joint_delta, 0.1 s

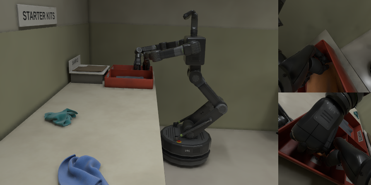R joints 76 41 -84 71 112 -69 -72, 523 -200 39, 0 -6 -100, -7 100 -6, 5, tips 17 33 125, 25 53 126, 5 52 126, -12 47 121, -28 49 110. L joints 77 -3 -91 70 84 -49 -16, 431 -206 39, 0 1 -100, -7 100 1, 2, tips 13 -31 125, 24 -46 124, 5 -51 127, -13 -48 122, -27 -49 109. Torso joints 281. Base. Camera 308 2412 602, 7 -95 -29, -100 -9 4

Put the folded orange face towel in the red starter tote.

R504500486497505507494495t500523492i495485494m500494497r500500500l500500500 L496497498494499504497498t504475491i495510495m500509495r500501500l500500500 B500500500
